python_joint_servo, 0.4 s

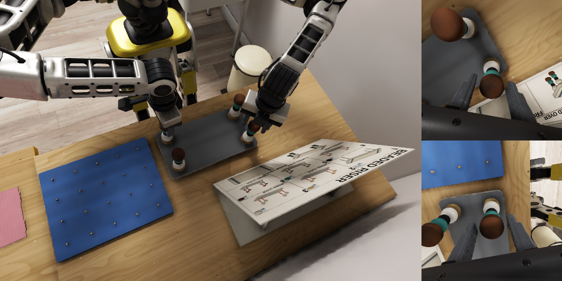R joints 103 32 -107 115 -84 76 167, 370 -92 114, 0 0 -100, -100 -6 0, 49. L joints 89 36 -91 94 -91 89 -167, 469 142 114, 0 0 -100, 72 70 0, 48. Torso joints 433. Base. Camera 682 -173 740, -32 26 -91, 42 90 11
right.servo_j([1.796, 0.566, -1.871, 2.016, -1.469, 1.330, 2.918])
right.gripper.move(0.049)
left.servo_j([1.548, 0.620, -1.586, 1.649, -1.591, 1.545, -2.913])
left.gripper.move(0.048)
torso.move(0.433)
base.move(0.000, 0.000, 0.000)

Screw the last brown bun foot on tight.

right.servo_j([1.773, 0.570, -1.845, 2.015, -1.482, 1.353, 2.389])
left.servo_j([1.540, 0.620, -1.574, 1.648, -1.598, 1.552, -2.377])
